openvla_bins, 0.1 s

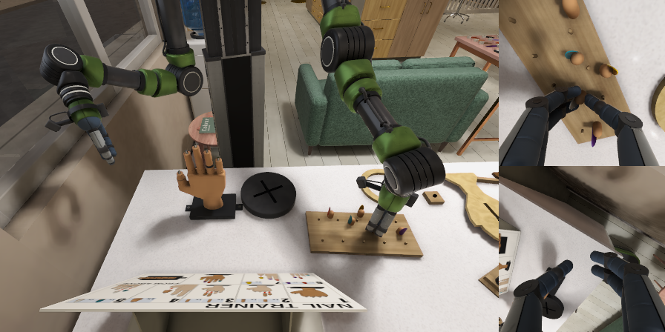R -379 -28 642, 15 82 55, -55 -40 74, 25, tips 0 -22 146, 12 21 147, -12 21 147. L 329 155 619, -6 80 60, 59 -46 66, 4, tips 0 11 144, 12 -10 146, -12 -11 146. Camera 584, -3 -72 -69

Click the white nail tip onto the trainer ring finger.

128 128 128 128 128 128 52 128 128 128 128 128 128 128 128 128 127 123 123 128 129 129 0 128 128 128 128 128 128 128 128 128
